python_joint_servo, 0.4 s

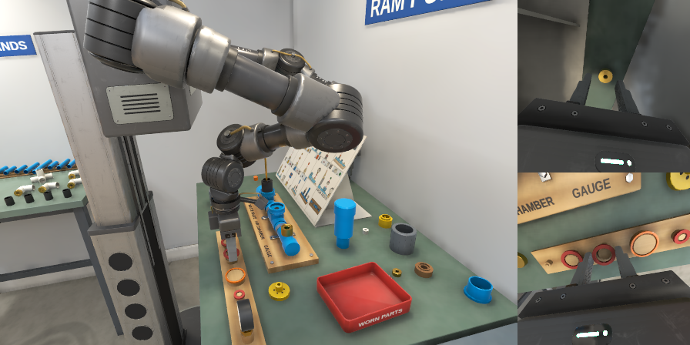R joints 67 2 -138 136 -70 -50 39, 185 -167 38, 0 0 -100, 10 -100 0, 40. L joints 78 9 -127 43 -54 18 50, 636 230 39, 0 0 -100, 100 10 0, 44. Torso joints 852. Base. Camera 216 -767 491, 8 92 -38, 99 -11 -6
right.servo_j([1.177, 0.031, -2.416, 2.366, -1.226, -0.871, 0.682])
right.gripper.move(0.040)
left.servo_j([1.366, 0.151, -2.210, 0.751, -0.941, 0.317, 0.867])
left.gripper.move(0.044)
torso.move(0.852)
base.move(0.000, 0.000, 0.000)

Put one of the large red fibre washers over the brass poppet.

right.servo_j([1.375, -0.124, -2.275, 2.458, -1.263, -0.642, 0.885])
right.gripper.move(0.037)
left.servo_j([1.366, 0.151, -2.209, 0.751, -0.941, 0.317, 0.868])
base.move(0.000, 0.000, 0.001)
